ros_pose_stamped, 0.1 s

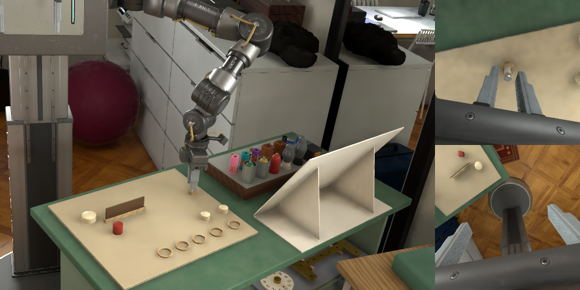R 383 -53 509, 0 0 -100, 0 -100 0, 110. L 383 392 46, 0 0 -100, 100 -9 0, 25. Base. Camera 1734 -133 925, -82 36 -46, 34 93 12
right_pose: {position: {x: 0.3829, y: -0.0534, z: 0.5087}, orientation: {x: -1.000, y: 0.000, z: 0.000, w: 0.000}}
right_gripper: {position: 0.1100}
left_pose: {position: {x: 0.3830, y: 0.3918, z: 0.0465}, orientation: {x: -0.737, y: -0.676, z: 0.000, w: 0.001}}
left_gripper: {position: 0.0246}
base: {forward: 0.0000, left: 0.0000, turn_left: 0.000}

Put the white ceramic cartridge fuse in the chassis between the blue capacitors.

right_pose: {position: {x: 0.3829, y: -0.0531, z: 0.5087}, orientation: {x: -1.000, y: 0.000, z: 0.000, w: 0.000}}
left_pose: {position: {x: 0.3832, y: 0.3921, z: 0.0464}, orientation: {x: -0.737, y: -0.676, z: 0.000, w: 0.001}}
left_gripper: {position: 0.0010}
